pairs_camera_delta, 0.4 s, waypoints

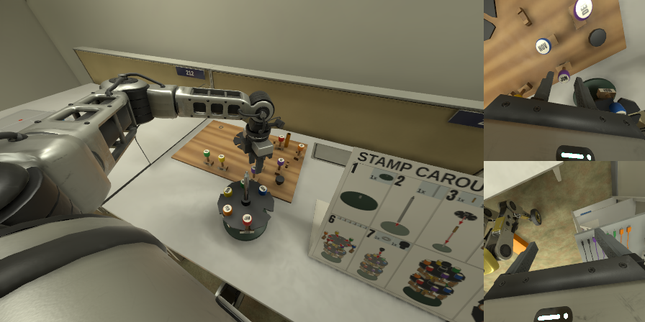R 496 399 -119, 0 71 70, 85 37 -37, 110. L 45 14 546, 0 71 70, 37 65 -66, 40. Base. Head 31 45. Camera 482, 0 -71 -70

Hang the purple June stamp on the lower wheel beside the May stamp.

R: position x=+0 y=+1 z=+0 | L: position x=+0 y=+10 z=+11 rotation rx=+0.0 ry=+0.3 rz=+0.5 grip=-40 | base forward=+0 left=+0 turn_left=+0.0 | head pan=-0.1 tilt=+0.0
